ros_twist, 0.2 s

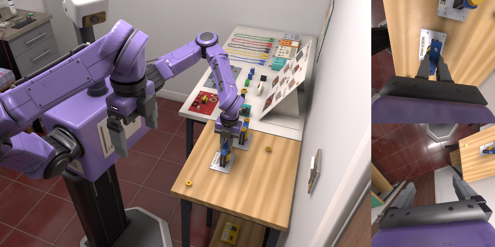R 377 -194 491, 0 0 -100, 0 100 0, 94. L 407 269 96, 0 0 -100, 99 17 0, 21. Base. Camera 729 -564 941, -40 66 -64, 85 52 0

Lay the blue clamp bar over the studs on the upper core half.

right_twist: {linear: {x: 0.000, y: 0.000, z: 0.000}, angular: {x: 0.00, y: 0.00, z: 0.00}}
right_gripper: {position: 0.094}
left_twist: {linear: {x: 0.003, y: 0.001, z: -0.007}, angular: {x: 0.00, y: 0.00, z: 0.00}}
left_gripper: {position: 0.011}
cmd_vel: {linear: {x: 0.000, y: 0.000}, angular: {z: 0.00}}
